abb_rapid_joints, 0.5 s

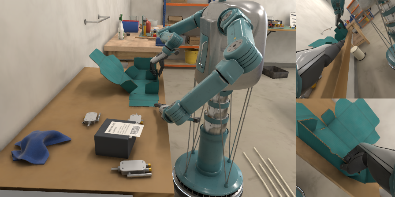R joints 68 24 -92 127 28 -100 97, 368 -43 905, -5 0 -100, 100 2 -5, 0, tips 16 38 123, 21 50 125, 4 51 124. L joints 43 78 -82 78 165 -57 -127, 345 392 818, 11 -34 -93, -26 89 -36, 30, tips 56 -104 74, 27 -143 97, 4 -153 102. Torso joints 333. Base. Camera 415 1293 1331, 0 -92 -40, -100 -1 2
T_ROB_R: MoveAbsJ [68.1,24.2,-92.2,127.4,27.6,-100.0,96.9], vmax, fine, tool0;
T_ROB_R: g_MoveTo 0.0;
T_ROB_R: Set_thumb [15.8,38.4,123.3];
T_ROB_R: Set_index [21.4,50.1,125.3];
T_ROB_R: Set_middle [4.4,51.0,124.4];
T_ROB_L: MoveAbsJ [43.3,77.8,-82.4,78.1,164.8,-56.6,-126.8], vmax, fine, tool0;
T_ROB_L: g_MoveTo 29.6;
T_ROB_L: Set_thumb [55.6,-103.7,74.2];
T_ROB_L: Set_index [27.0,-143.3,97.0];
T_ROB_L: Set_middle [4.2,-153.2,101.8];
Set_torso [332.5];
Set_base [0.0,0.0,0.0];

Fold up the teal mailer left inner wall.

T_ROB_R: MoveAbsJ [70.0,23.6,-87.7,128.6,33.9,-103.0,96.0], vmax, fine, tool0;
T_ROB_R: Set_thumb [20.5,64.6,111.3];
T_ROB_R: Set_index [18.1,26.0,112.1];
T_ROB_R: Set_middle [4.6,47.0,122.7];
T_ROB_L: MoveAbsJ [38.7,75.2,-75.7,75.2,161.7,-57.6,-124.9], vmax, fine, tool0;
T_ROB_L: Set_thumb [55.8,-104.1,74.3];
T_ROB_L: Set_index [26.8,-143.2,96.2];
T_ROB_L: Set_middle [4.2,-153.2,101.9];
Set_base [0.0,0.1,0.0];
